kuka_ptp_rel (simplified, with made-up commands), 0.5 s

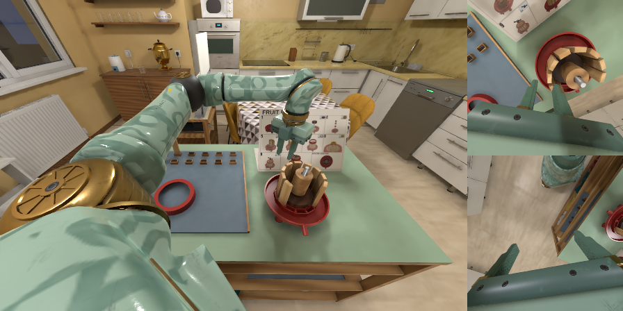R joints 132 59 -94 115 -112 133 -170, 390 -271 378, 0 0 -100, 0 100 0, 110. L joints 107 47 -95 93 -120 111 14, 528 266 231, 1 0 -100, 7 -100 0, 30. Torso joints 308. Base. Head 50 40. Camera 133 65 563, 49 59 -64, 76 -64 0

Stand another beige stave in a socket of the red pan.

L: PTP_REL {A1 1.70, A2 16.38, A3 -3.99, A4 3.25, A5 -0.25, A6 -2.09, A7 -23.77}
